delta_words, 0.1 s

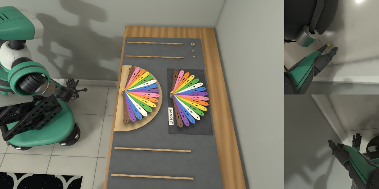R -643 1451 1080, -36 -41 84, -18 91 37, 0, tips 65 96 80, 23 80 105, 4 84 111, -14 79 106, -32 69 91. L -830 1671 1157, 6 59 81, -37 -74 56, 48, tips 69 -88 86, 34 -146 93, 6 -156 99, -23 -148 93, -49 -124 82. Base. Camera 1768, -1 85 53, 100 1 0

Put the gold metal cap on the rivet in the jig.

R right 0t500500500i500500500m500500500r500500500l500500500 L left 5 down 1 close 1t500500500i500500500m500499498r500500500l500500500 B500500500
